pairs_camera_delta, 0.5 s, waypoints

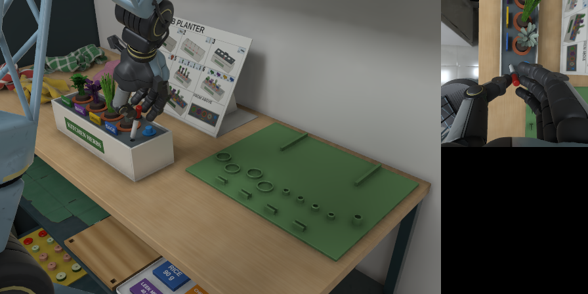R -193 -90 1054, -19 58 79, 72 -47 51, 12, tips 0 -16 176, 30 15 178, 0 19 179, -30 14 178. Base. Camera 662, 0 -86 -51

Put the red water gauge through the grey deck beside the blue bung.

position x=-2 y=+9 z=+8 rotation rx=+0.3 ry=+0.1 rz=-0.1 grip=-12 thumb thumb_x=+0 thumb_y=+2 thumb_z=-1 index index_x=+0 index_y=+0 index_z=+0 middle middle_x=+0 middle_y=-3 middle_z=-1 ring ring_x=+0 ring_y=+0 ring_z=-1 | base forward=+0 left=+0 turn_left=+0.0
